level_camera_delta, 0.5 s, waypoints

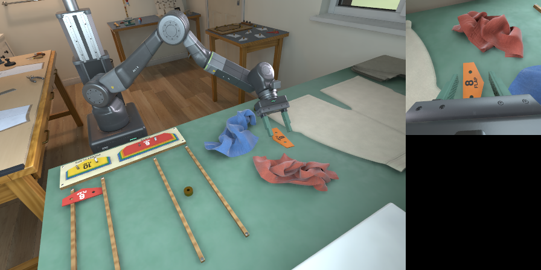R 240 488 623, 20 66 -73, -96 0 -27, 63. Base. Camera 1302, -5 61 79, 100 8 0

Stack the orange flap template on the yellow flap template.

R502520501500500500500 B500500500
